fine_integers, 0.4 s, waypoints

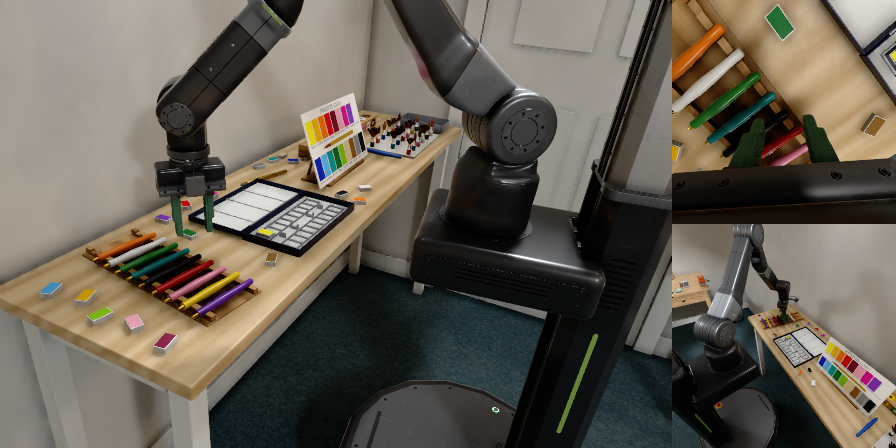R 557 173 76, 0 -1 -100, -74 -68 0, 41. Base. Camera 98 857 497, 24 -86 -45, -95 -31 7
55660,17336,7565,28726,-12600,30,4059,0,0,0

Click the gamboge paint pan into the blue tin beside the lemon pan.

60450,26133,7423,31059,-5054,72,4059,-5,-2,0
